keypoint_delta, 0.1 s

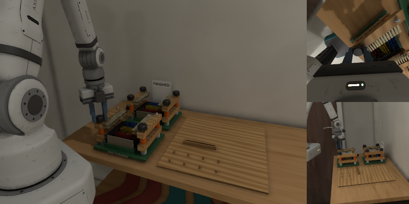R -207 365 754, 0 100 0, 86 -1 52, 31. Camera 491, -1 38 93, 100 2 0

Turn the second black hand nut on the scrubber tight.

R499500499523499526477500476
